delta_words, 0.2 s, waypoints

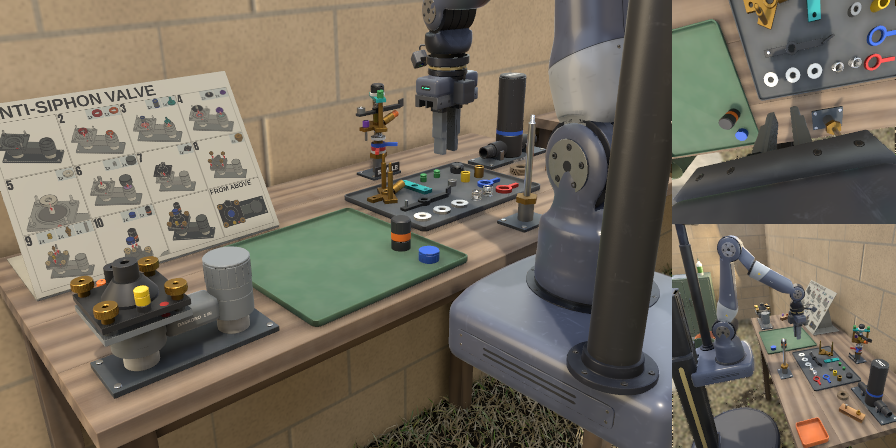R 177 301 1089, 0 100 0, 72 0 69, 21. Base. Camera 443, -2 37 93, 100 4 0

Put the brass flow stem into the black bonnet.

R right 37 down 3 away 44 tipaway 0 B500500500
